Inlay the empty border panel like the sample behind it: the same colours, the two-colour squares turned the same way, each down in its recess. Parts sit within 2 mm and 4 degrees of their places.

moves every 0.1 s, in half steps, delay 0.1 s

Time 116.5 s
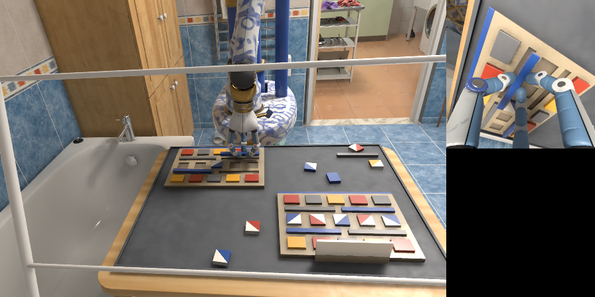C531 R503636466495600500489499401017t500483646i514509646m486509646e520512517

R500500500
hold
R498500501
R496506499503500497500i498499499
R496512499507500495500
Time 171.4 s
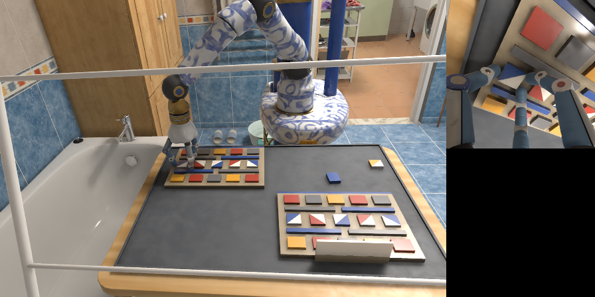C531 R457640464499600502599501490035t500457647i514509646m486509646e520532491

Rt500498499i502500500
Ri501501500m498500500
Ri501501500m499501500
Ri501501500m498501500
Ri502501500m498501500
hold
Ri502501500m498501501
R500496500i502501500
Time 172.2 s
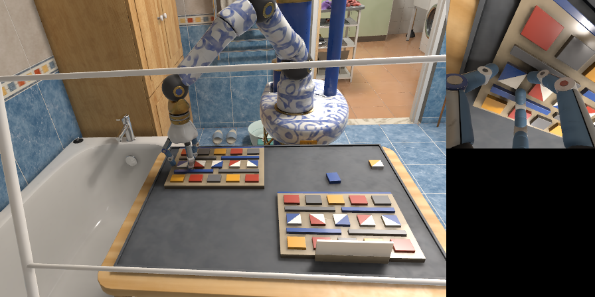C531 R457640464499600502599501490042t500455647i517510646m482510646e520532491

R500478500i502501500
R501456504m498501500
R503436516m499501500
R505428526
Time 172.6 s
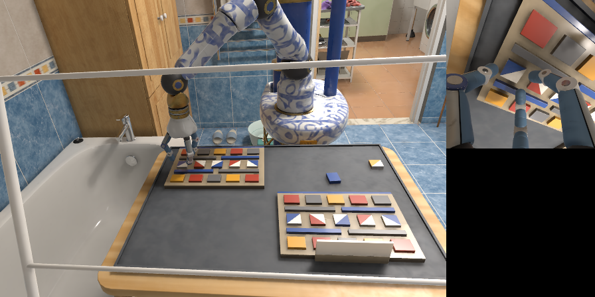C531 R458634465499600502599501490044t500455647i519511646m481511647e521530493

R503450520
R501480508499500498500
hold
hold
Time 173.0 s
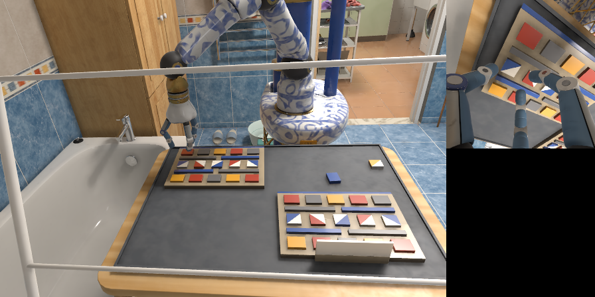C531 R458625468499600501599501490045t500455647i519512646m480512647e524525498

R510466539t500508500i513507500m488507500e521476524
R517432579t500503500i518510500m483510500e539454556
R522412603497500499500t500496500i520512500m480511500e546446575
R519414600t500487500i518511500m481511500
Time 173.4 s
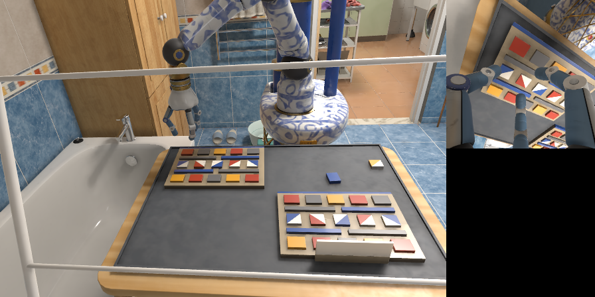C531 R461616478499600500599501490060t500459647i531518646m469518647e528520503

R516414579t500483500i517510500m482510500
R512416557
R506428530
R502444512
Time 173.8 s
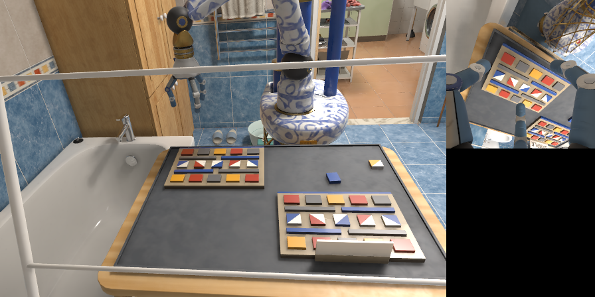C531 R464599493500600499599500490100t500442647i550529647m450529647e537512517

R501468502
R500488500i501500500
hold
hold
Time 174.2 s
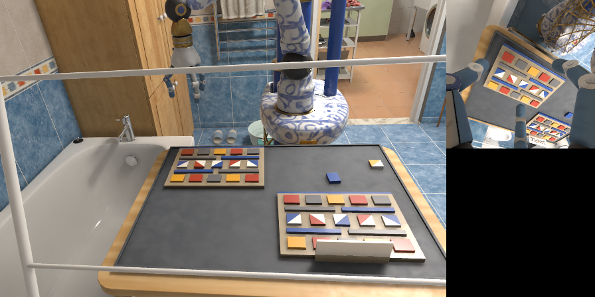C531 R464593493500600500599500490103t500441647i551530647m448530647e538511520

hold
hold
hold
hold
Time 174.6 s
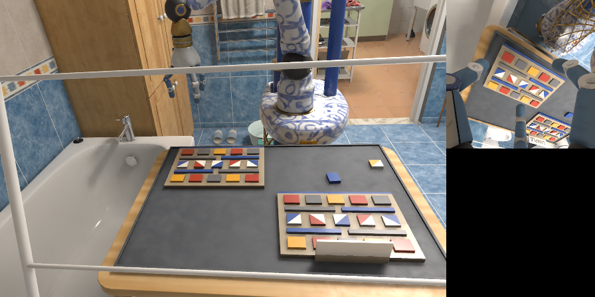C531 R464593493500600500599500490103t500441647i551530647m448530647e538511520

hold
hold
hold
hold
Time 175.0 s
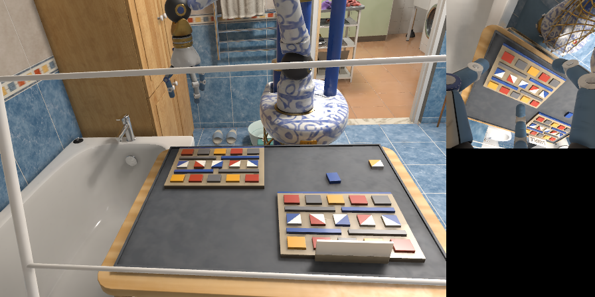C531 R464593493500600500599500490103t500441647i551530647m448530647e538511520

done
